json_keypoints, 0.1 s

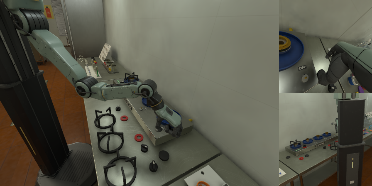R 805 -163 124, 0 0 -100, 96 -27 0, 44, tips 20 15 143, 20 103 150, 8 52 90, -13 48 80. Base. Camera 689 -643 603, -8 87 -48, 99 11 4
{"arm": {"points": [805.0, -163.1, 243.8, 773.9, -154.5, 123.9, 835.4, -171.9, 123.7], "thumb": [19.8, 14.7, 143.2], "index": [19.6, 103.4, 149.9], "middle": [8.1, 52.2, 89.9], "ring": [-13.4, 48.0, 79.7]}, "base": [0.0, 0.0, 0.000]}

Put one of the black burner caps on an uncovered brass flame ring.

{"arm": {"points": [798.7, -201.3, 221.7, 769.5, -193.4, 101.7, 827.7, -209.9, 101.7], "thumb": [19.8, 15.1, 141.4], "index": [19.6, 96.2, 141.5], "middle": [8.2, 52.2, 89.8], "ring": [-13.4, 48.1, 79.8]}, "base": [-0.1, 0.0, 0.000]}
